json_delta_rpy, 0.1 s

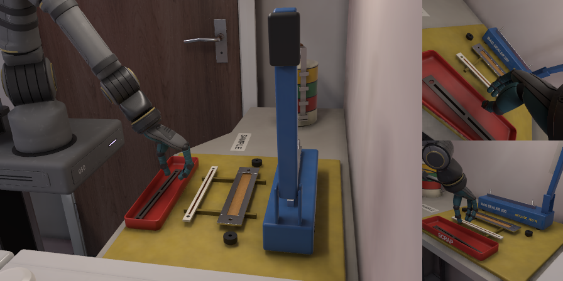R 400 -39 72, -8 0 -100, 100 1 -8, 20, tips 13 24 104, 18 56 105, 4 56 105. Base. Camera 716 -824 491, -26 89 -39, 97 25 -7

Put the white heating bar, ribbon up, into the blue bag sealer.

{"arm": {"position": {"x": 12.5, "y": 0.9, "z": -6.0}, "rotation": {"roll": 0.0, "pitch": -0.9, "yaw": -0.5}, "grip": 0.28}}
